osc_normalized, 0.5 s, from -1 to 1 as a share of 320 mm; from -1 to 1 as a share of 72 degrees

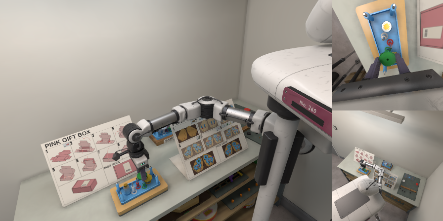R 332 587 106, 0 0 -100, 88 47 0, 42. Base. Camera -270 436 730, 89 2 -46, -3 -100 -9

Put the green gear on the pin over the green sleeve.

[0.000, 0.000, -0.020, 0.000, 0.000, 0.000, 0.42, 0.000, 0.000, 0.000]
